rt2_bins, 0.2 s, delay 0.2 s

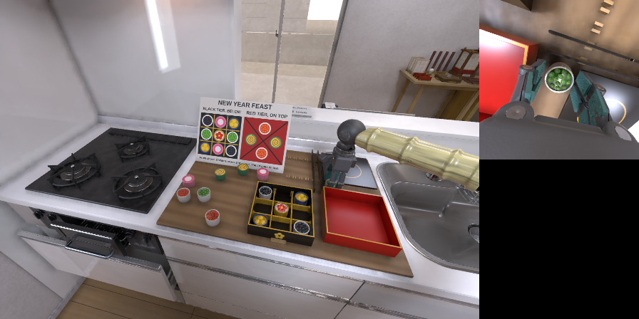R 801 -283 56, 0 0 -100, 100 -10 0, 58. Base. Camera 136 10 655, 78 10 -61, 13 -99 0

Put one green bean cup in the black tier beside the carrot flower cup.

0 128 128 128 128 128 128 148 128 128 128
